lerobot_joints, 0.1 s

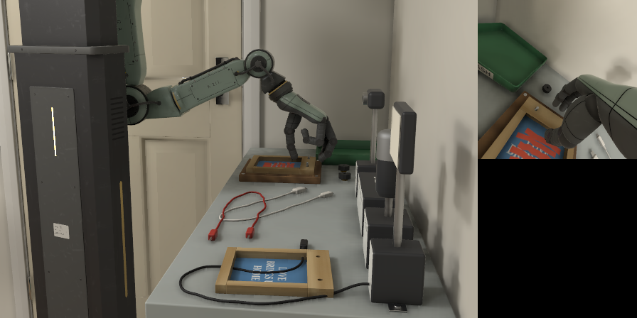R joints 69 -3 117 -2 -77 2, 262 -430 56, 0 0 -100, 32 -95 0, 51, tips 19 21 149, 30 91 150, 8 91 150, -14 48 80. Torso joints 675. Base. Camera -1142 -960 373, 87 45 -22, 46 -89 -1
{"j1.pos": 68.7, "j2.pos": -3.1, "j3.pos": 117.1, "j4.pos": -1.8, "j5.pos": -77.1, "j6.pos": 2.5, "grip.pos": 44, "thumb_x.pos": 19.3, "thumb_y.pos": 21.0, "thumb_z.pos": 148.8, "index_x.pos": 30.4, "index_y.pos": 90.8, "index_z.pos": 150.2, "middle_x.pos": 8.1, "middle_y.pos": 91.0, "middle_z.pos": 149.9, "ring_x.pos": -13.5, "ring_y.pos": 48.4, "ring_z.pos": 79.6, "t1.pos": 674.7, "forward.pos": 0.0, "left.pos": 0.0, "turn_left.pos": 0.0}

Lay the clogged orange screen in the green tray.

{"j1.pos": 68.7, "j2.pos": -3.6, "j3.pos": 115.5, "j4.pos": -1.8, "j5.pos": -74.9, "j6.pos": 2.5, "grip.pos": 31, "thumb_x.pos": 19.2, "thumb_y.pos": 30.0, "thumb_z.pos": 148.8, "index_x.pos": 30.4, "index_y.pos": 81.8, "index_z.pos": 150.2, "middle_x.pos": 8.1, "middle_y.pos": 82.0, "middle_z.pos": 149.9, "ring_x.pos": -13.5, "ring_y.pos": 48.0, "ring_z.pos": 79.8, "t1.pos": 674.7, "forward.pos": 0.0, "left.pos": 0.0, "turn_left.pos": 0.0}
